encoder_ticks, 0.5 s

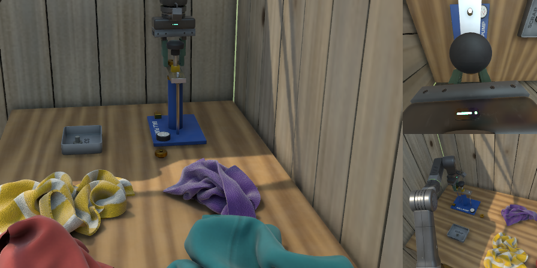R joints -24 56 36 0 88 109, 717 218 188, 0 0 -100, -100 -9 0, 34. Torso joints 411. Base. Camera 549 -1298 575, 15 92 -37, 99 -16 2
1777,2686,2453,2045,3053,3287,34,411,0,0,2048

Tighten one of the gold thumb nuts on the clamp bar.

1778,2688,2449,2048,3057,2794,19,411,0,0,2048
